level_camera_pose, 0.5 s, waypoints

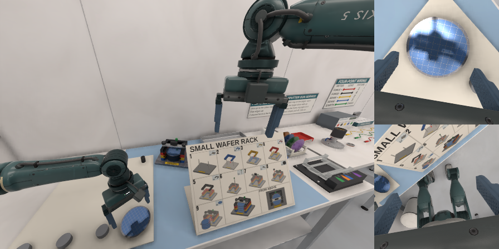R 136 144 271, 0 100 0, 98 0 -21, 110. L -193 461 261, 5 100 -5, -72 0 -69, 105. Base. Camera 520, 0 44 90, 100 0 0
R534536318500600500598500479110 L452615315505600495428500431105 B500500500

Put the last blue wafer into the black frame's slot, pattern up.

L452623316505600495428500431105
